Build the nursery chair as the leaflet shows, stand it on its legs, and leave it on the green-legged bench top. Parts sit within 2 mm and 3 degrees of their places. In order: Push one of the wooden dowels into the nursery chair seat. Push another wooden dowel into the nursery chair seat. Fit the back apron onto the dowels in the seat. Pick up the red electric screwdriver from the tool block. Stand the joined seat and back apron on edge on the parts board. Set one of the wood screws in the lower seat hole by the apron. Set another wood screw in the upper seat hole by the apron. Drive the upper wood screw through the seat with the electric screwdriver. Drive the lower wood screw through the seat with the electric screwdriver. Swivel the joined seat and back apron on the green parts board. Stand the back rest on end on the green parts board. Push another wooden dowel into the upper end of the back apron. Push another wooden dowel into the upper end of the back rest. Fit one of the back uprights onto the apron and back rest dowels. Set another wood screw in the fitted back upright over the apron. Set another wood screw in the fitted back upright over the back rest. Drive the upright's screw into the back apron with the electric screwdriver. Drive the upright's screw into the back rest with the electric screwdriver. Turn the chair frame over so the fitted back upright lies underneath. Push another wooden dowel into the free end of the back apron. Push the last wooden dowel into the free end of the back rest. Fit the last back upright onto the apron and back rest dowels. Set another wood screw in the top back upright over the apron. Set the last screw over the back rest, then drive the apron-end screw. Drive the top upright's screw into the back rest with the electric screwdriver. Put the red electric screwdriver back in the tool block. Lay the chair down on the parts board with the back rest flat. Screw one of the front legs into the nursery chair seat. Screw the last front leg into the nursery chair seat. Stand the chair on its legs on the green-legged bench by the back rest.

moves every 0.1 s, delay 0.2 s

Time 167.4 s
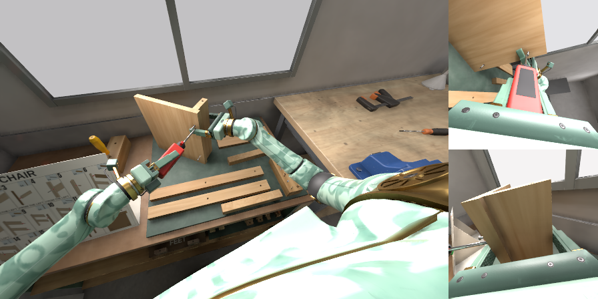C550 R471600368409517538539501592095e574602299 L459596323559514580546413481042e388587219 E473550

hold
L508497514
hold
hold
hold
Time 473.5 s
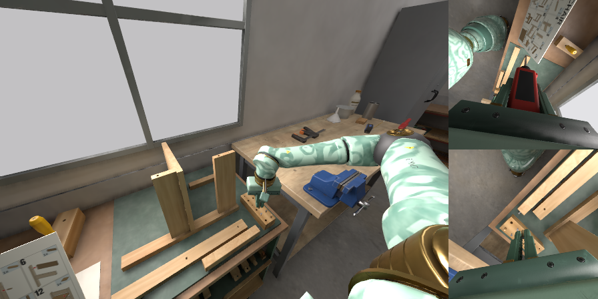C532 R532622344500600500400500498006e598545322 L389535277520596520432499573042e374523207 E469532

R471454498
R472454497499500499500e478477511
R473453497e475475509
R472454497498500500500
R472454498
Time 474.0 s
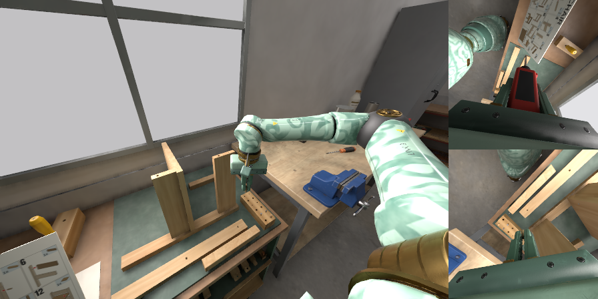C532 R517598343502600498400502498006e588536328 L389535277520596520432499573042e374524207 E469532

R471454498499500500500
R469456497499500499500
R465460497
R459468497499499499500
R454475497
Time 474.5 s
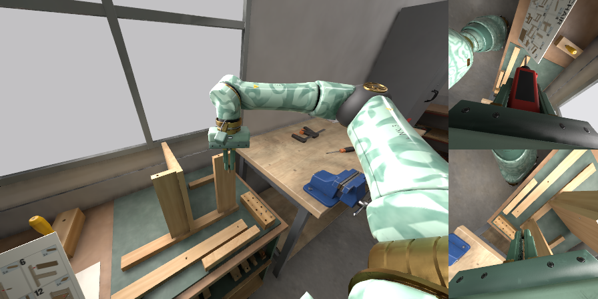C532 R501574342503600496400503498006e573523331 L389534277520596520432499573042e374523207 E469532

R450485497499500500500
R448494497499500500500
R448503497
R447508497500500500500
R448511497500500500500
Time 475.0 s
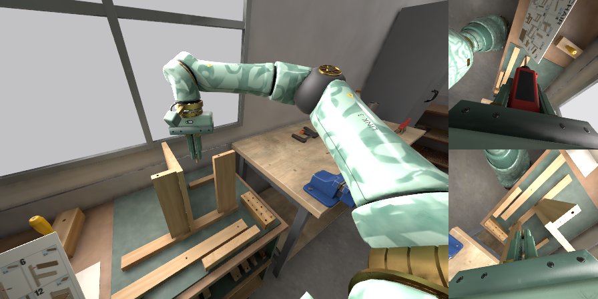C532 R476565341505600494400505497006e548515332 L389534277520596520432499573042e374523207 E469532

R449512497499500500500
R456510498
R465509499
R479505500
R490503500
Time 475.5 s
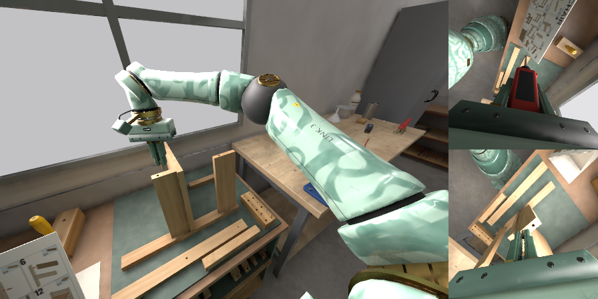C532 R451570339506599492400506497006e520518326 L389534277520596520431499573042e374523207 E469532

hold
hold
hold
hold
hold
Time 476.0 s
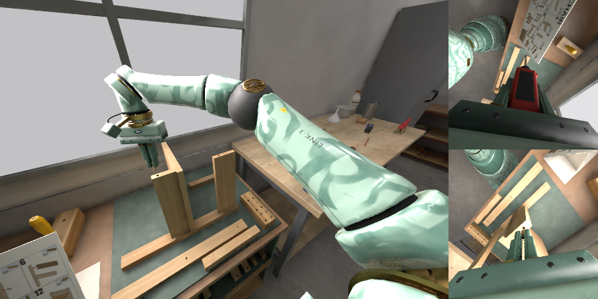C532 R446572339506600493400505497006e513520323 L389534277520596520432499573042e374523207 E469532

hold
R501500500
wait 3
R501500501499500500500
R500500502497501500500
R500500501
R500500500499500500500
hold
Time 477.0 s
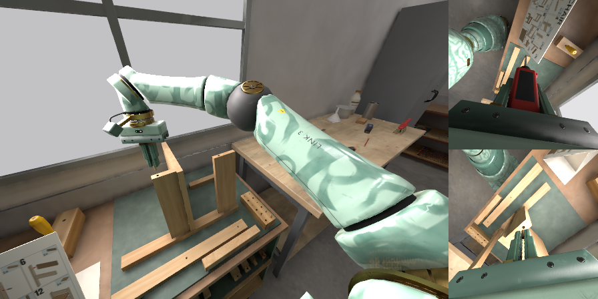C532 R446572340506599490400505498006e512521323 L389534277520596520432499573042e374523207 E469532

hold
R501506499
R502512498
R502512498
R502508499
R501504500
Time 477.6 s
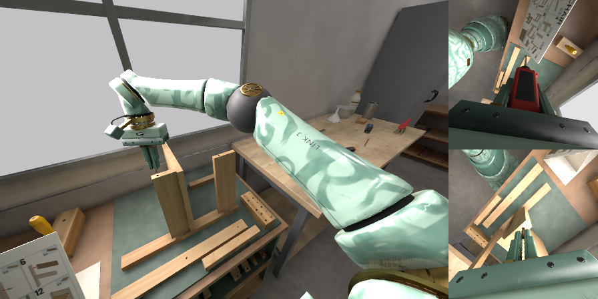C532 R446575340506599490400506498006e513522323 L389534277520596520432499573042e374523207 E469532

R501503500
R501504499
R501505499
R501504499
R501503500
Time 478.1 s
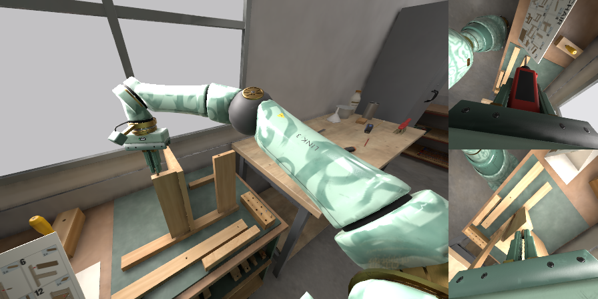C532 R447578339506599490400505498006e514524324 L389534277520596520432499573042e374523207 E469532

hold
hold
hold
R501499500500500500509
hold
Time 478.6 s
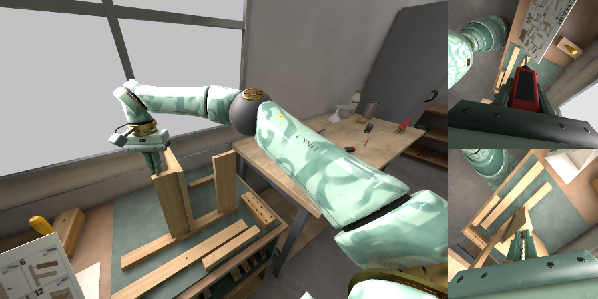C532 R447579339506599490400505498006e514524325 L389534277520596520432499573042e374523207 E469532

hold
R500497499
R500489499
R500483499
R500487499
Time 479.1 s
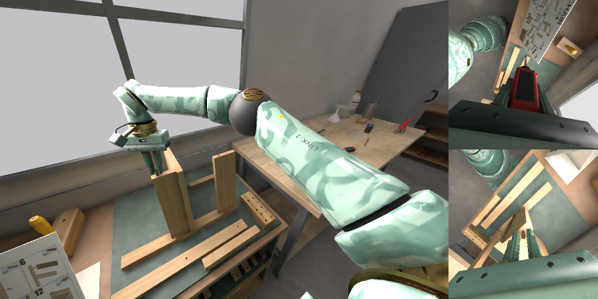C532 R447579339506599490400505498015e513524324 L389534277520596520432499573042e374523207 E469532

R500494499
hold
R501500500500500500485
hold
hold
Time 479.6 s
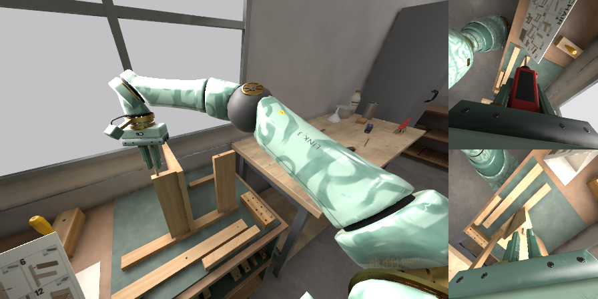C532 R446574339506599490400505498015e513522323 L389534277520596520432499573042e374523207 E469532

hold
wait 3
R501504499
R501508499
R501510499
R501512499
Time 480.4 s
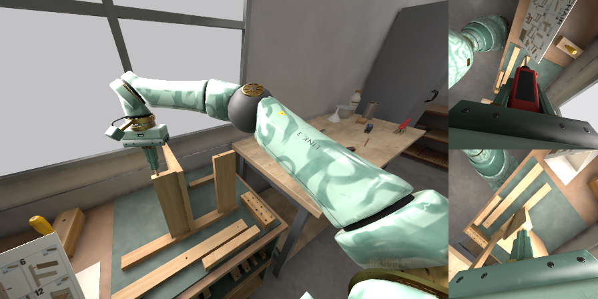C532 R447575339506599490400505498000e513522323 L389534277520596520432499573042e374523207 E469532

R501514499
R501516499
R501518499
R501519499
R501518499
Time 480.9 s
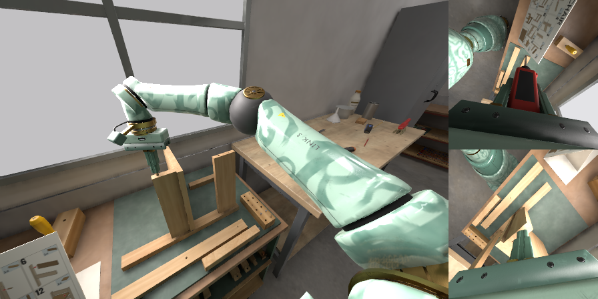C532 R446577339505599490400505498000e514524325 L388534277520596520432499573042e374523208 E469532

R501516500
R501512500
R501507500
R501506500
hold
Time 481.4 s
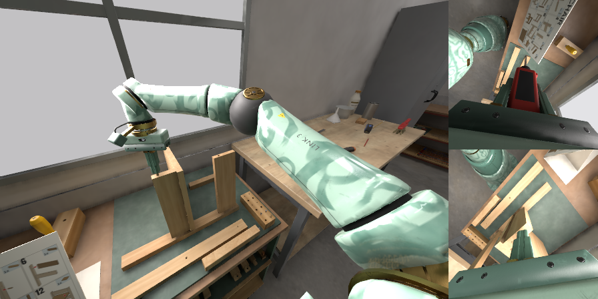C532 R446578339505599490400505498000e514524325 L388535277520596520432499573042e374523208 E469532

hold
R501509500
R501512500
R501515500
R501518499
R502518500
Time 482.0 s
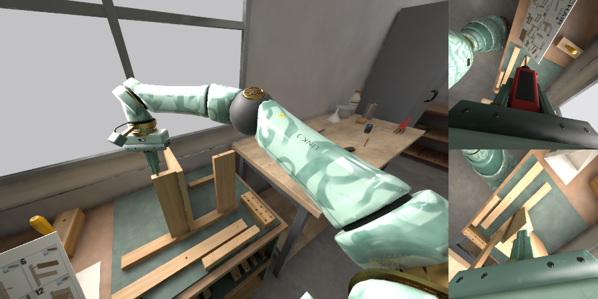C532 R446578339505599490400504498000e514524325 L389534277520596520432499573042e374523208 E469532

hold
R501512500
R501507501
R501506501
hold
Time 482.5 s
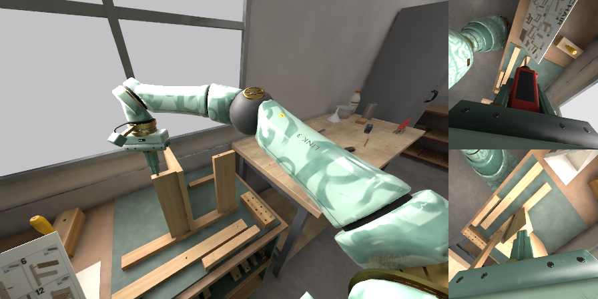C532 R446578339505599490400505498000e514524325 L389534277520596520432499573042e374523208 E469532

hold
R501503500
hold
R501509499
R501517499
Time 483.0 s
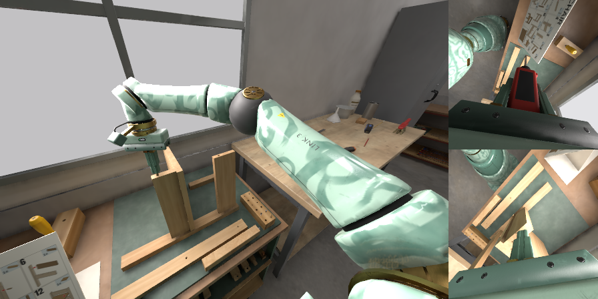C532 R447578339505599490400505498000e514524324 L389534277520596520432499573042e374523207 E469532

R502518499
hold
R501512500
R501507500
R501506500
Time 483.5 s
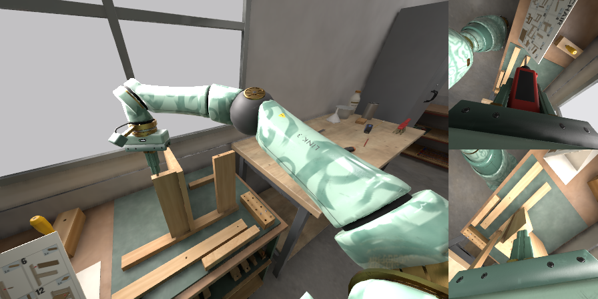C532 R446578339504599491400504498000e514524325 L388534277520596520432499573042e373523208 E469532

hold
hold
hold
R501494500
R503484502500500499522
R517482503500501500500
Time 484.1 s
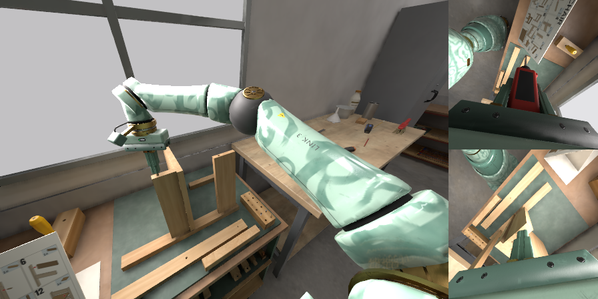C532 R447578339505599490400505498000e514524325 L389534277520596520432499573042e374523207 E469532

R534490502501502500500
R549498504501503501500
R554502505501503501500
R555504505501503500500e559503515
R555505504501503499500e556504510
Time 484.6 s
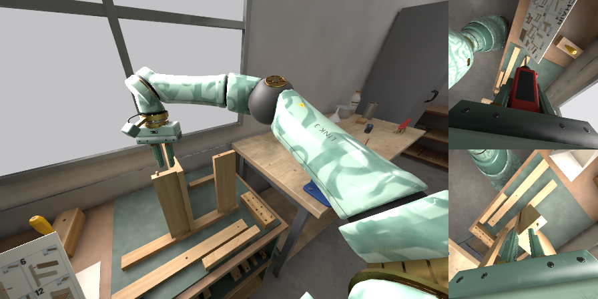C532 R458573341505599491400505500022e527519329 L389534277520596520432499573042e374523207 E469532

R555507503501503500500e554505506
R555510504501503500500e556508502
R554516504501503500500
R551522504501504500500
R548528504501504500500
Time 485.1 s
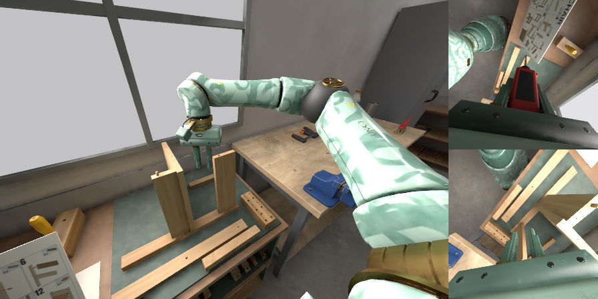C532 R487576343503600493400504506022e557522334 L389534277520596520432499573042e374523207 E469532

R544532504501503500500
R540537503501503499500
R537540503501503499500
R536541503502503500500
R536542503502503501500
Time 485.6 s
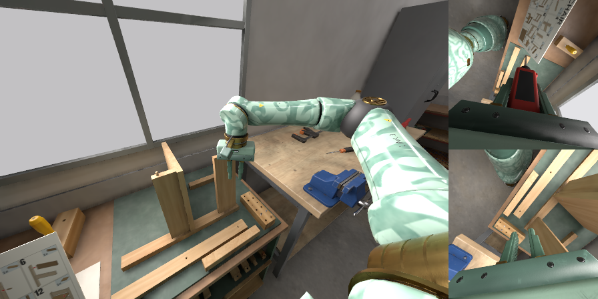C532 R510591345502600495401503512022e580531331 L389534277520596520432499573042e374523207 E469532

R535542503501503500500
R535542503501504500500
R535542503502504500500
R535542503502503501500
R536542503502503501500
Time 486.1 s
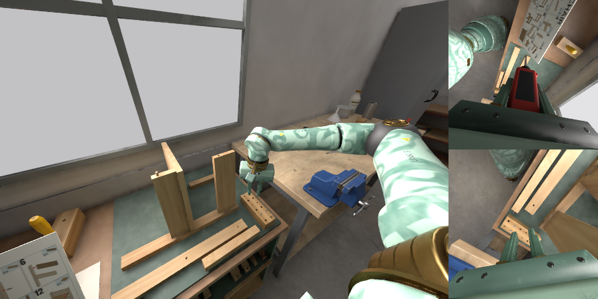C532 R529613347501600497402502517022e595541325 L389534277520596520432499573042e374523207 E469532

R535541503502503500500
R530535503
R524528502501502500500
R515517501
R507508500
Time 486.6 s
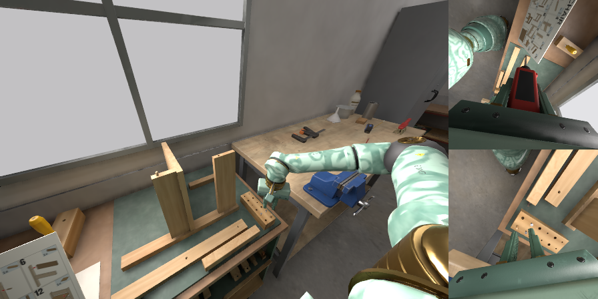C532 R546634349500600499402501522022e604548318 L389534277520596520432499573042e374523207 E469532

R502502501
hold
hold
hold
hold
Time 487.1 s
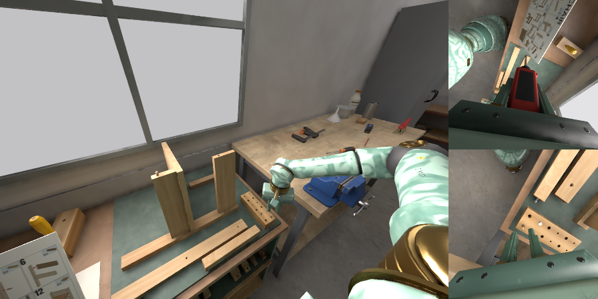C532 R550639349500600500403500523022e605549317 L389534277520596520432499573042e374523207 E469532

hold
R500499499
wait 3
R500509499
R500518499
R500520499
R500516500
R500513500
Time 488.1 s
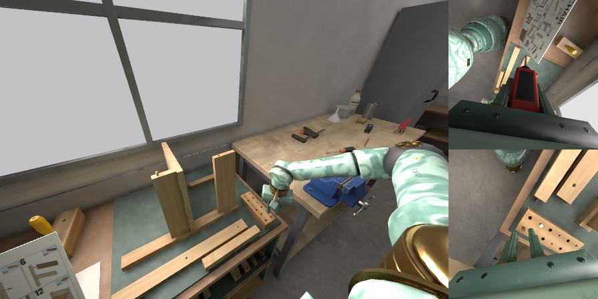C532 R550643349500600500403500524022e604550318 L389534277520596520432499573042e374523207 E469532

R500512499
R500507499
hold
hold
R501499500501500500495
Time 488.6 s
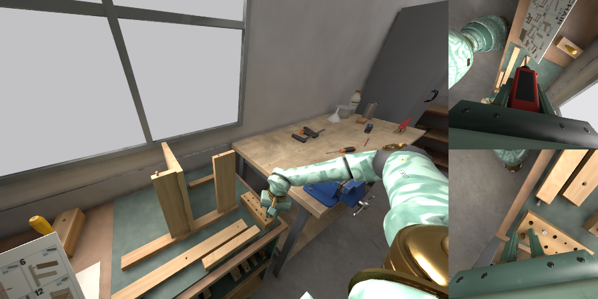C532 R550650349500600499403500523022e601552319 L389534277520596520432499573042e374523207 E469532

hold
R500500500500500500495
hold
R500500499500500500497
hold
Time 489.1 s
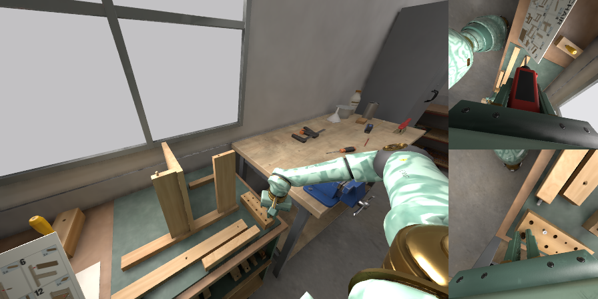C532 R550650349500600500403500523012e601552319 L389534277520596520432499573042e374523207 E469532

R501499500500500500497
hold
hold
hold
hold
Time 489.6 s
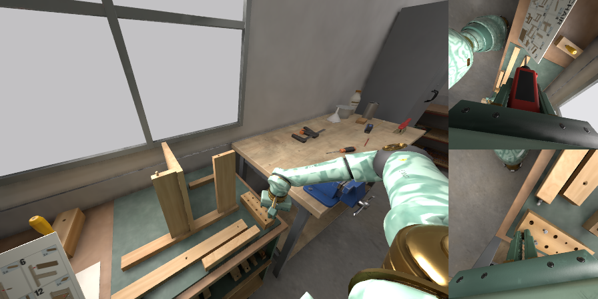C532 R550650349500600500403500523006e601552319 L389534277520596520432499573042e374523207 E469532

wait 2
R500488499
R499476499
R496467497
R492463495499500500500e507488495
R487458492e503487498
R483453490498500499500
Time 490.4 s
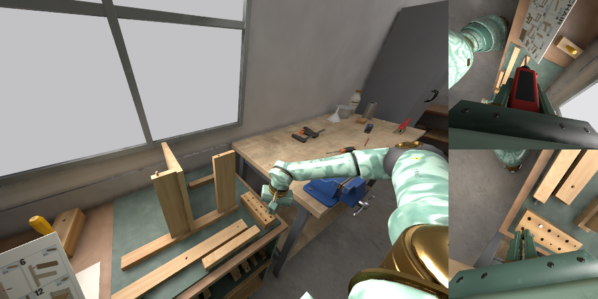C532 R549640348500600500403500523006e604550317 L389534277520596520432499573042e374523207 E469532

R481450489
R480449489
R480449489498500500500
R480449489498500499500
R478450491498500499500
